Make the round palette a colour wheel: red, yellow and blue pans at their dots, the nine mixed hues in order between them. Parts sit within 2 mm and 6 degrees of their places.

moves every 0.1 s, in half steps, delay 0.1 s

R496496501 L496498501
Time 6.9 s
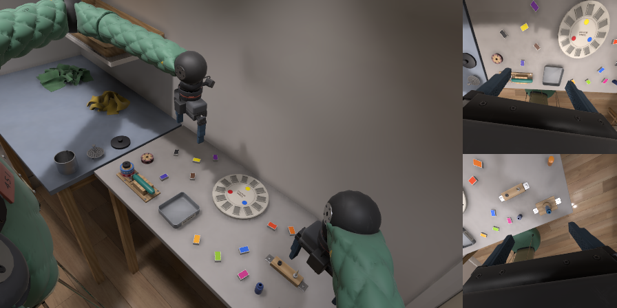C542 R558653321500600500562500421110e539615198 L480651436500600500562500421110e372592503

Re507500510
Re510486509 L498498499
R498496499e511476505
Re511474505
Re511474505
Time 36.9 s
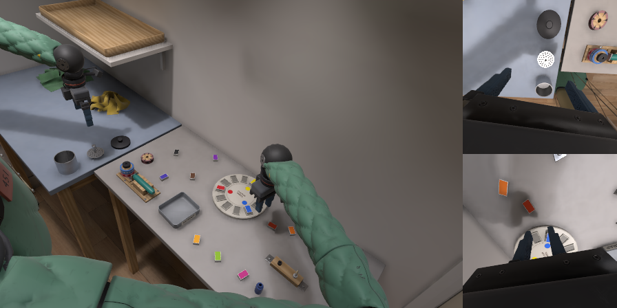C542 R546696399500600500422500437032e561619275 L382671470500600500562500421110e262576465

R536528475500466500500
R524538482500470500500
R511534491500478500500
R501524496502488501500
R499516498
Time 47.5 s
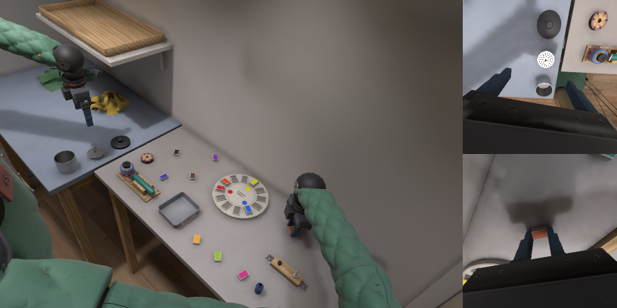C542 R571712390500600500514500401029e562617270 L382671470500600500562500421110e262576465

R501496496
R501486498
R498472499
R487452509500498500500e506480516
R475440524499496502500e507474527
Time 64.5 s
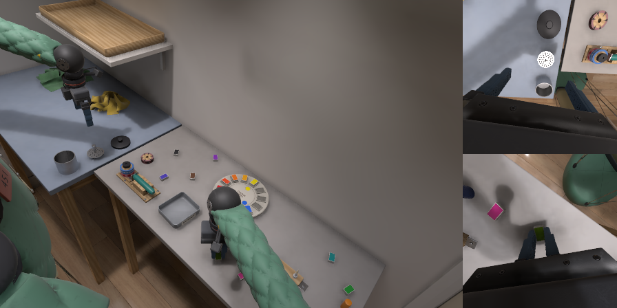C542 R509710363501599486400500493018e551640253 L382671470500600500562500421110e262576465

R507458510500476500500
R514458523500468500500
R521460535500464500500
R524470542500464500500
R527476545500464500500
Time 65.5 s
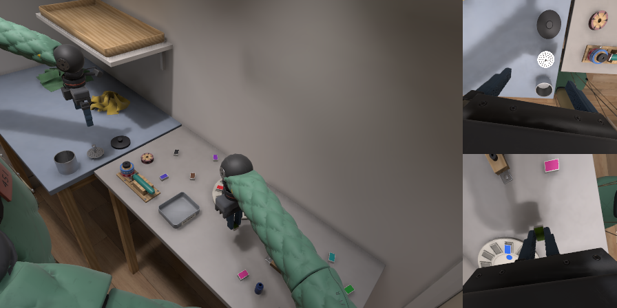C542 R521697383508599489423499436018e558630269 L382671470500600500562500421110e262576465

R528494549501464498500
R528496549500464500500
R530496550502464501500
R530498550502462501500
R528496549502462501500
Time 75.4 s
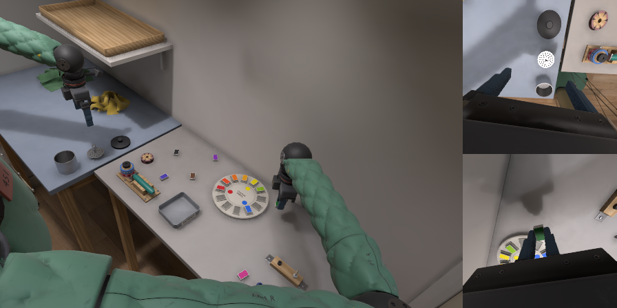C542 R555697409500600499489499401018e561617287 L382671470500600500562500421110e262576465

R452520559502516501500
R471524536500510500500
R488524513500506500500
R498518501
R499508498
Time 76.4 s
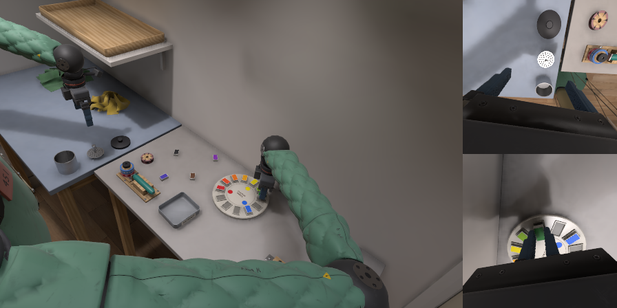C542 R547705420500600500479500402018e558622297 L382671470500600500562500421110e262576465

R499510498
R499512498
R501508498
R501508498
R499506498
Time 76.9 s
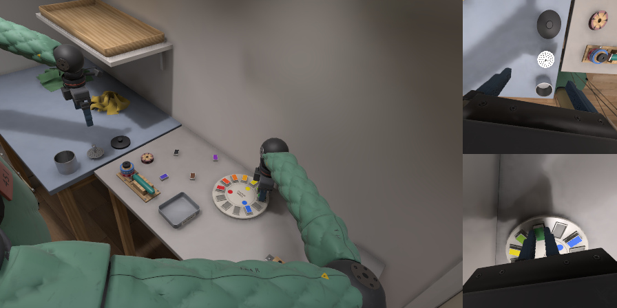C542 R547708420500600500479500402018e558624297 L382671470500600500562500421110e262576465

hold
R499502498500500500510
R501500498500500500506
hold
hold
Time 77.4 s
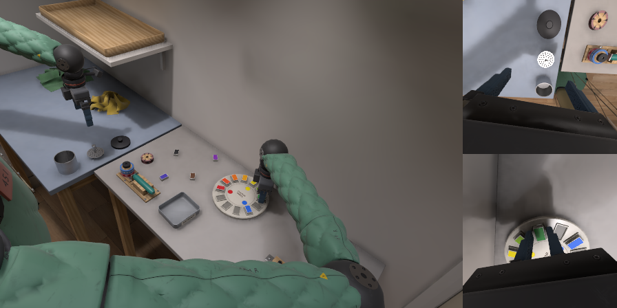C542 R547709420500600499479499402028e557624298 L382671470500600500562500421110e262576465

R499494498
R499482496
R502470494502500501519
R515458483500502500500
R531452465500504500500
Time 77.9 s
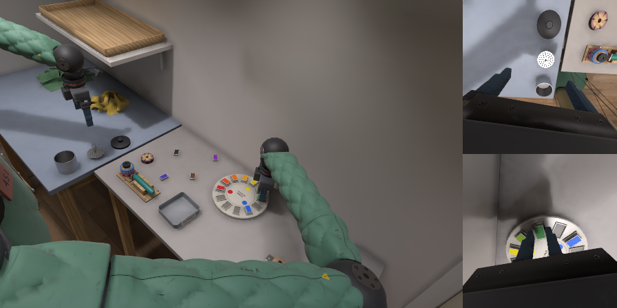C542 R547706420500600500479500402024e558623297 L382671470500600500562500421110e262576465

R550456446500504500500
R570468428500504500500
R576480421500506500500
R579488418500506500500
R576494420500504500500
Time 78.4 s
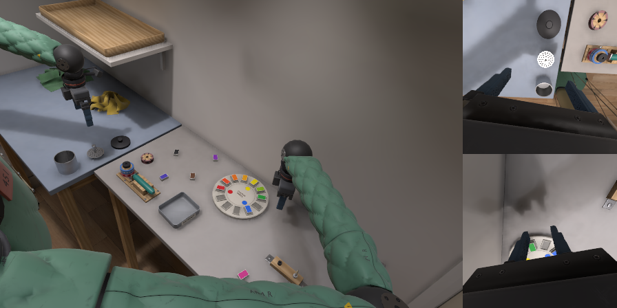C542 R562697405500600500475500403043e562616281 L382671470500600500562500421110e262576465

R576496420500504500500
R576500420500506500500
R579502418500506500500e500490448
R576506421500504500500e498490454
R576512421500506500500e497494458
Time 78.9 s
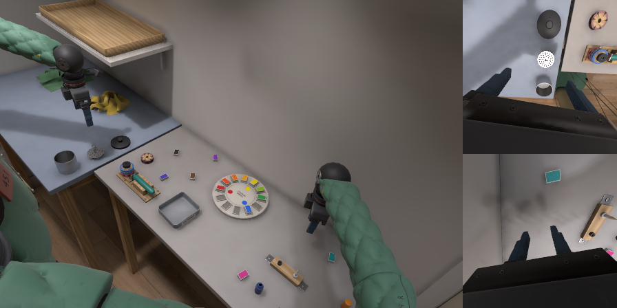C542 R583697383500600500470500405043e563613262 L382671470500600500562500421110e262576465

R565524431
R553534444501504498500
R529536469
R511532484
R502520494
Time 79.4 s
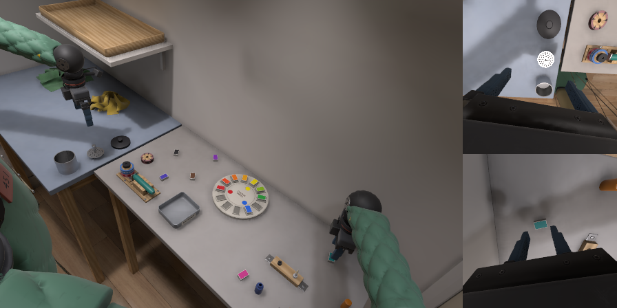C542 R599705367500600500466500406043e561614252 L382671470500600500562500421110e262576465

R501508498
R499502498
hold
hold
hold
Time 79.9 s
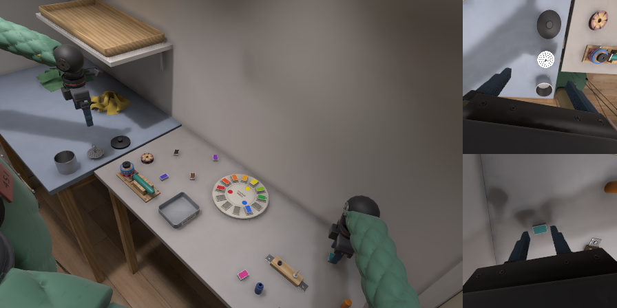C542 R599707367500600500466500406043e561614252 L382671470500600500562500421110e262576465

R501508498
R501518498500502500500
R499520498
R499516498
R501508498
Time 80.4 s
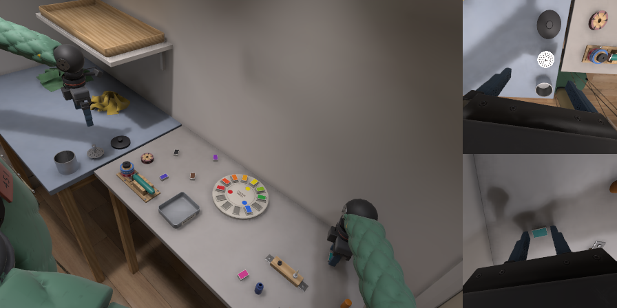C542 R600712367500600500466500406043e561616253 L382671470500600500562500421110e262576465

R500502500
hold
R499498498500500500460
R499498498500500500460
R499498498500500500460
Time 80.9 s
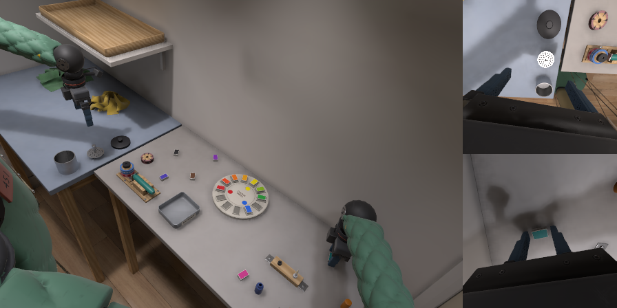C542 R600712367500600500466500406043e561617253 L382671470500600500562500421110e262576465

R501498498500500500460
hold
hold
R499496498
R499486498
R499474498500496500500
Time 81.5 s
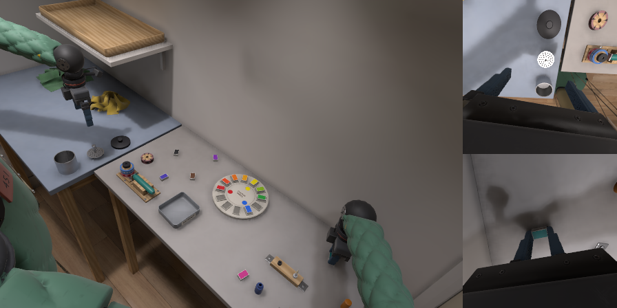C542 R600712367500600500466500406029e561617253 L382671470500600500562500421110e262576465

R491456504500486500500
R480446513500478500500
R464448525500472500500
R448458537499466502500
R440468545499464502500
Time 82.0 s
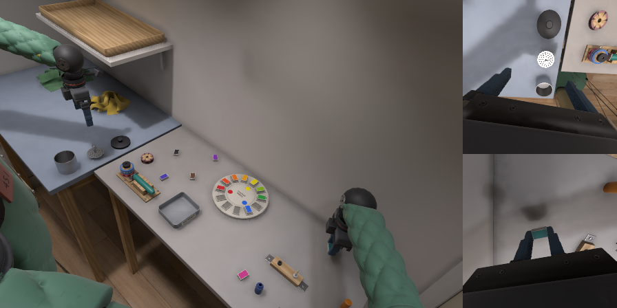C542 R595702371501600500480500402029e562612253 L382671470500600500562500421110e262576465

R435478548500464500500
R435486546500464500500
R435490546502466501500e505498549
R432492550502466501500e504500553
R433496548500464500500
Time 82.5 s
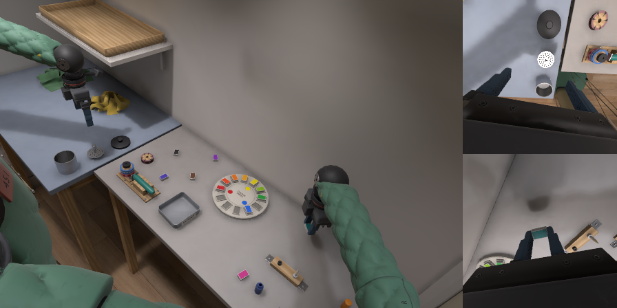C542 R578696384500600500514500401029e563611262 L382671470500600500562500421110e262576465

R432498550499464502500
R435498548499466502500
R435500548500466500500
R432502550502464501500
R435504546502466501500
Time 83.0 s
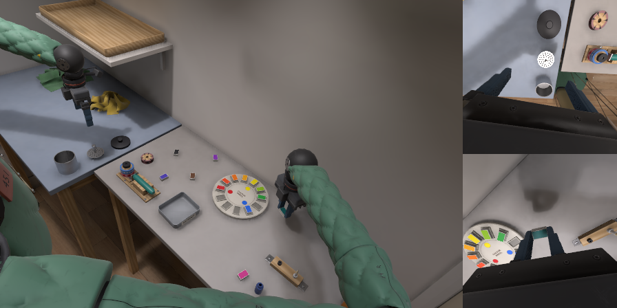C542 R559696398500600499547500411029e563612275 L382671470500600500562500421110e262576465

R438508545500466500500
R443516542500468500500
R454522533500474500500
R474524518502484501500
R490520506502490501500
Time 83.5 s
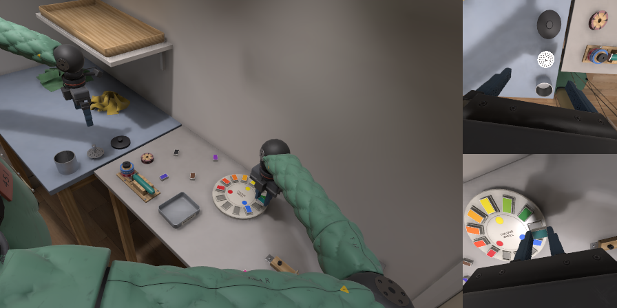C542 R544701411500600499571500429029e562616289 L382671470500600500562500421110e262576465

R499514498
R499508496
hold
hold
hold
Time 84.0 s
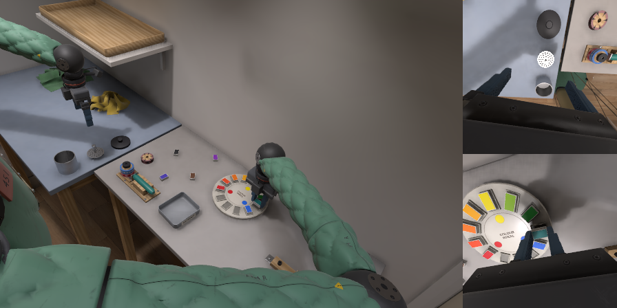C542 R542705411500600500574500433029e561618290 L382671470500600500562500421110e262576465

R499502498
R499510498
R499512498
R501508498
R501506498
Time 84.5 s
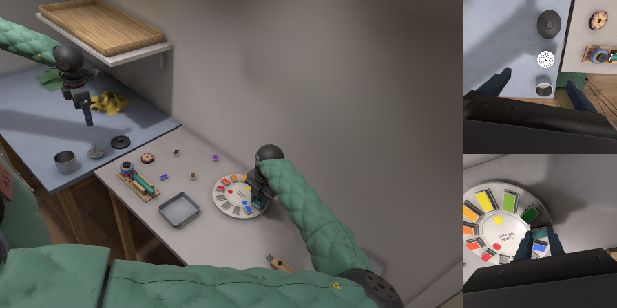C542 R542707412500600500574500433029e560619290 L382671470500600500562500421110e262576465

R499504498
R499502498
R499500498500502500510
R501500498500502500507
R501498498
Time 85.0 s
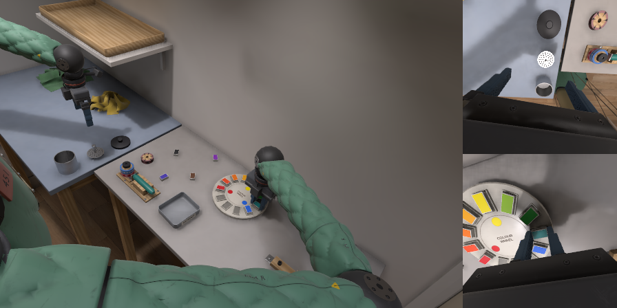C542 R542708412500600500573500432029e560619291 L382671470500600500562500421110e262576465

hold
R499494498
R499484498
R497472497500502500507
R487462503500512500500
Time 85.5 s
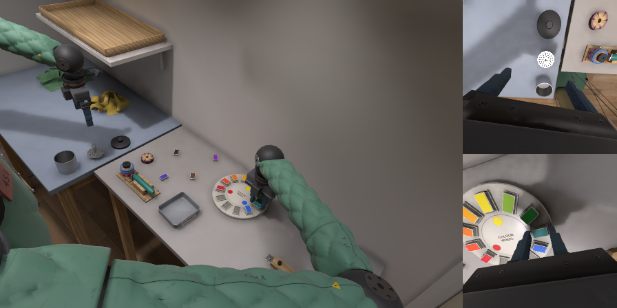C542 R542706412500600500573500432037e561618290 L382671470500600500562500421110e262576465

R471456507500522500500
R453462514500530500500
R439470518500536500500
R430480520500538500500
R430486522500538500500
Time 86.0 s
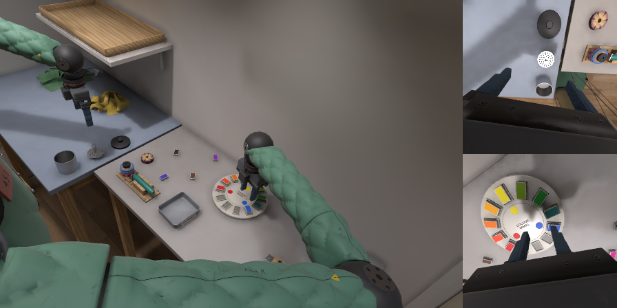C542 R528697416500600500550500413043e560618296 L382671470500600500562500421110e262576465

R430490522500536500500
R430492522500536500500
R430496522500536500500
R428498521500538500500
R428498521500538500500
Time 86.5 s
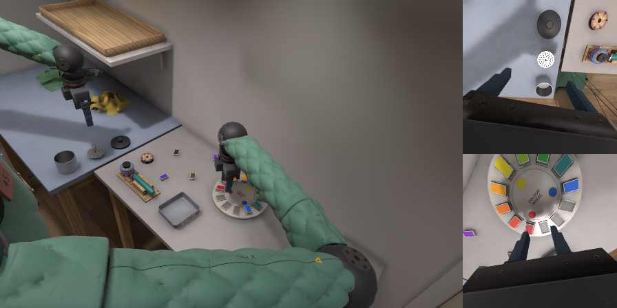C542 R509696423500600500517500401043e555624307 L382671470500600500562500421110e262576465

R430496522500538500500
R428496521500538500500
R426498521500538500500
R428498521502536501500
R430498522502536501500
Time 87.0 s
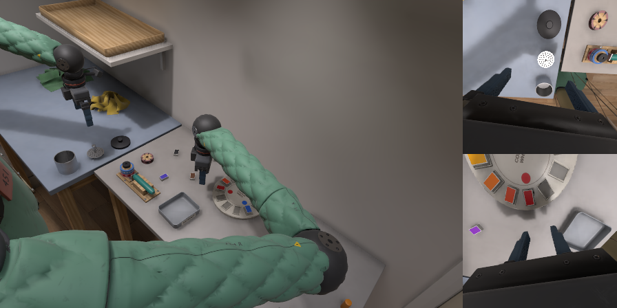C542 R491696429500600499484499401043e550630316 L382671470500600500562500421110e262576465

R430498520500538500500
R430500522500538500500
R429502524500536500500
R428504521500536500500
R428508521501538498500
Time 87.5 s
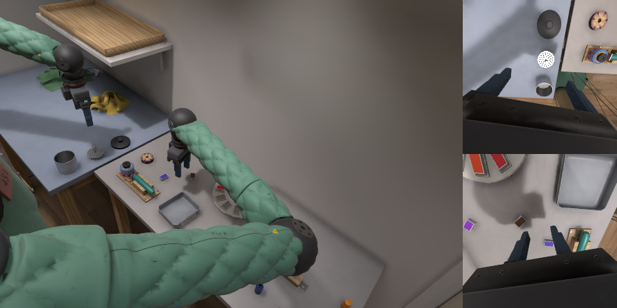C542 R470697436500600499448499415043e539639331 L382671470500600500562500421110e262576465

R432514521501538498500
R444524515502534501500
R455530512502530501500
R471532507500520500500
R491524502500510500500
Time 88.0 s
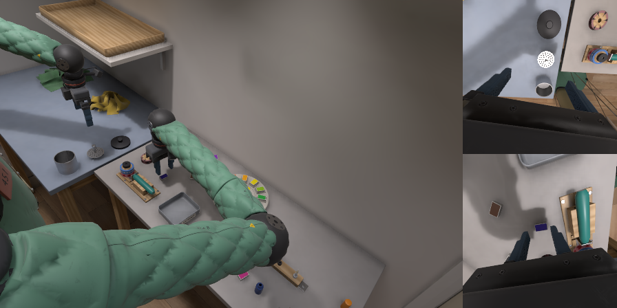C542 R456704441500600499425500433043e529648338 L382671470500600500562500421110e262576465

R499516498
R499508496502502501500
R499502498
hold
hold
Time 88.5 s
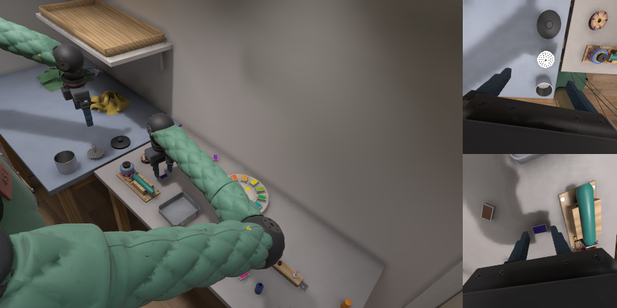C542 R456707441500600500424500435043e528650337 L382671470500600500562500421110e262576465

hold
R501506496
R503516497500498500500
R501518496
R501514498
R499510498
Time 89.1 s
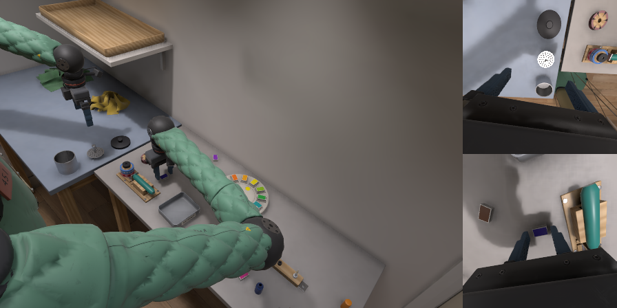C542 R456711441500600500424500435043e528651337 L382671470500600500562500421110e262576465

R499504498
hold
R501498496500500500460
R501498496500500500460
R499498498500500500460
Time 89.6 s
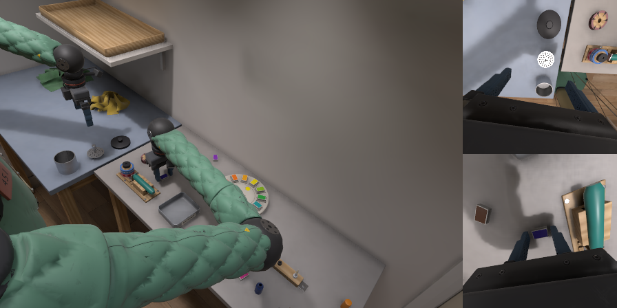C542 R456712441500600500424500435043e527651337 L382671470500600500562500421110e262576465

R499496498500500500462
hold
hold
hold
R501486498
R501474496
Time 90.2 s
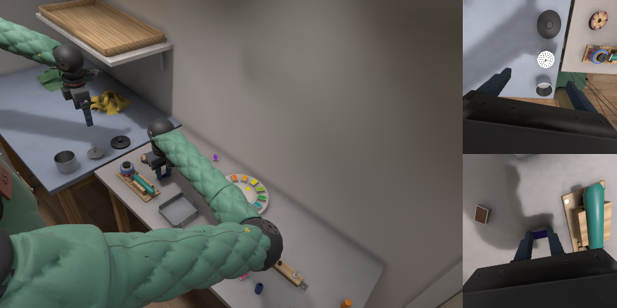C542 R456712441500600500424499435029e527651337 L382671470500600500562500421110e262576465

R511456491500494500500
R527442485500486500500
R551442473500482500500
R571452460500478500500
R584468453500478500500
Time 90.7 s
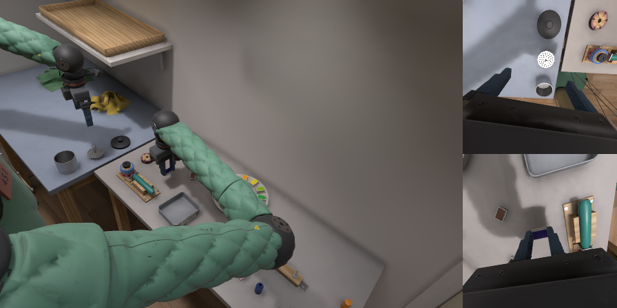C542 R462701438500600500430500428029e534644334 L382671470500600500562500421110e262576465

R588480452500478500500e544474440
R591488450500478500500
R588494452500478500500
R591496450500478500500
R591496450500478500500
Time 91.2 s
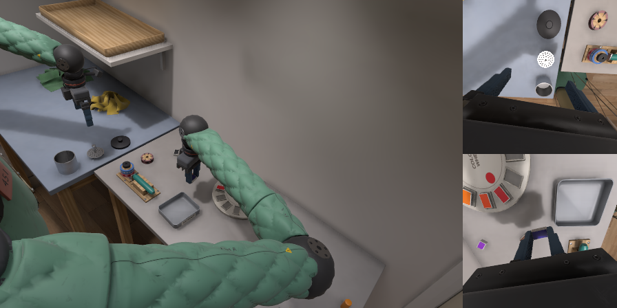C542 R486696425500600500447500415029e548636315 L382671470500600500562500421110e262576465

R591498450500478500500
R591502450498478499500
R591506450500478500500
R588508452500478500500
R574516458500480500500
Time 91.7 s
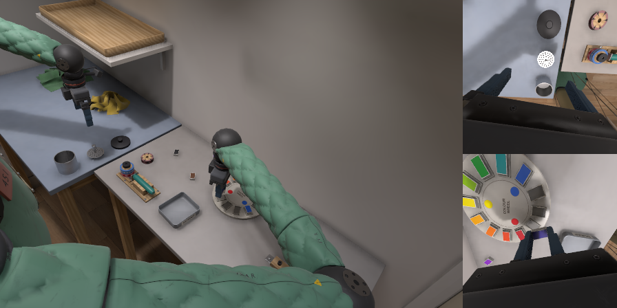C542 R511697412500600500466500406029e556628295 L382671470500600500562500421110e262576465

R554522469500484500500
R530524483
R510520493501496498500
R501514496
R501506498
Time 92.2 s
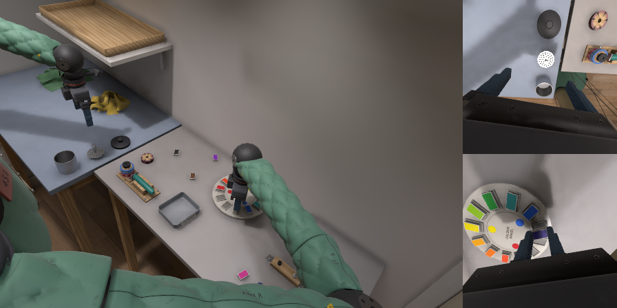C542 R524703406500600500478500402029e558627286 L382671470500600500562500421110e262576465

R499502498
hold
hold
hold
R501504498
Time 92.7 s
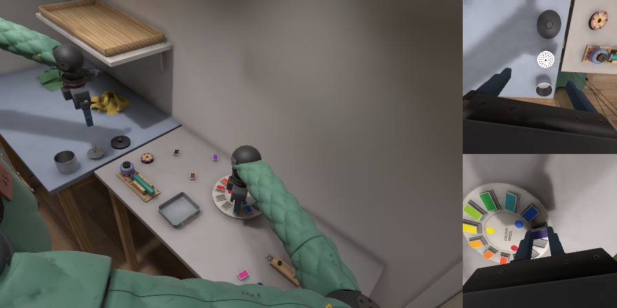C542 R524704406500600500479500402029e558627286 L382671470500600500562500421110e262576465

R501510496500502500500
R501510496
R501510498
R499508498
R499506498
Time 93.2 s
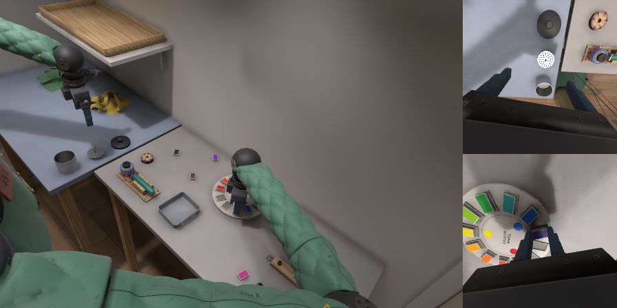C542 R524708406500600500478500403029e557629286 L382671470500600500562500421110e262576465

hold
R501502498500500500510
R501500498500500500507
hold
hold
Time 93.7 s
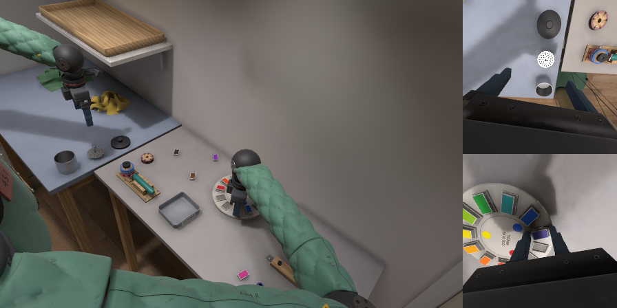C542 R524709406500600499478500403039e557629286 L382671470500600500562500421110e262576465

R499494496
R499484496
R498472499500500500507
R496460515501496498500
R488452536500492494500
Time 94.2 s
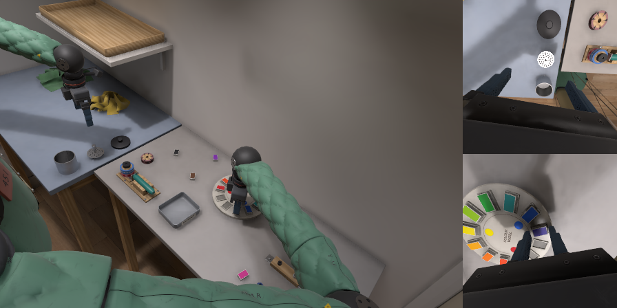C542 R524705406500600499478500402039e558628286 L382671470500600500562500421110e262576465

R480456563499490489500
R472468586497488487500
R469478597498488485500
R466484601498488485500
R469490595500488485500
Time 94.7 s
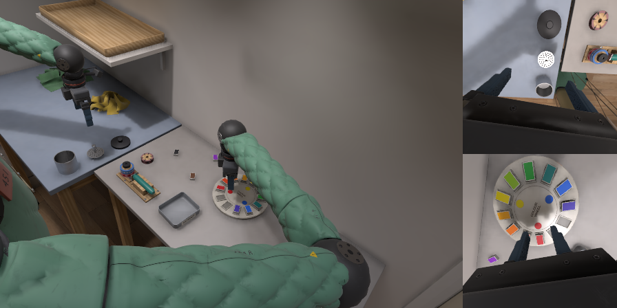C542 R518697427511599498488500401043e555624308 L382671470500600500562500421110e262576465

R469494597500486485500
R469498595500486485500
R468498599502488486500
R468504601502486486500
R469512595502486486500
